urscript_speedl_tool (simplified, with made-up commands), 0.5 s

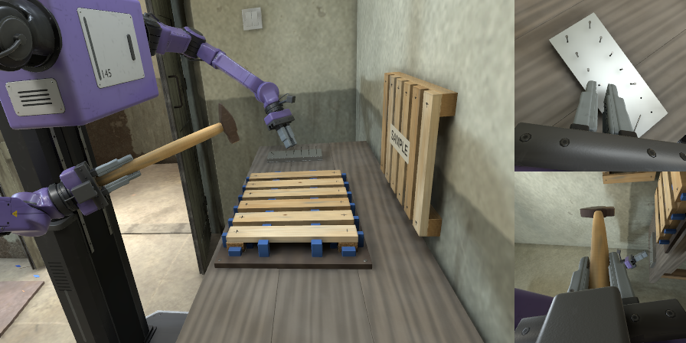R -291 217 649, 87 -24 42, 27 96 -2, 25. L 86 347 1133, 33 84 -44, -80 0 -60, 13. Base. Camera 1193, -4 36 93, 100 10 0

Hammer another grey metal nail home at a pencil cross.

right: speedl(in_tool([0.000, 0.000, 0.000, 0.01, 0.00, 0.00]), a=5)
right: rq_move(255)
left: speedl(in_tool([-0.004, 0.001, 0.009, 0.00, -0.01, 0.00]), a=5)
left: rq_move(220)
set_base([0.000, 0.000, 0.000])
